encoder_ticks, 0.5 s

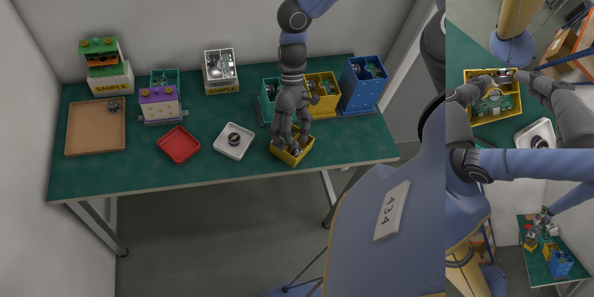R joints 51 95 -100 122 -46 14 49, 255 -466 94, -21 54 -82, 55 76 36, 53, tips 0 -62 176, 15 0 171, -15 27 178. Torso joints 890. Base. Camera 286 126 980, 15 -50 -85, -96 -27 -1
2633,3125,909,3439,1520,2207,2605,53,0,-62,176,15,0,171,-15,27,178,890,0,0,2048

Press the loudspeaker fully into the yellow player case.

2674,3163,884,3496,1503,2100,2125,53,0,-62,176,15,0,171,-15,27,178,892,0,0,2048
